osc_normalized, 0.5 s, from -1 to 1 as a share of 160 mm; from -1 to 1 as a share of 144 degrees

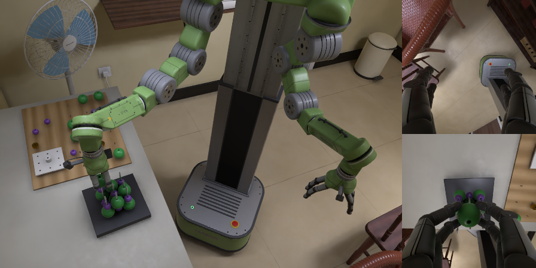R 605 -318 1009, 0 0 -100, -66 -75 0, 24, tips 19 -20 146, 18 20 146, -18 22 147, -18 -21 146. L 334 411 987, 0 0 -100, 0 -100 0, 126, tips 18 74 147, 18 -74 147, -18 -74 147, -18 74 147. Base. Camera 1127 162 1993, -65 -19 -74, -37 93 8

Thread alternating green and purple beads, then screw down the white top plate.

[0.000, -0.009, -0.059, 0.000, 0.000, 0.000, 0.86, 0.000, 0.000, 0.000, 0.000, 0.000, 0.000, 0.000, 0.000, 0.000, 0.000, 0.000, 0.000, 0.000, 0.000, 0.000, 0.000, 0.000, 0.000, -1.00, 0.000, 0.000, 0.000, 0.000, 0.000, 0.000, 0.000, 0.000, 0.000, 0.000, 0.000, 0.000, 0.000, 0.000, 0.000]
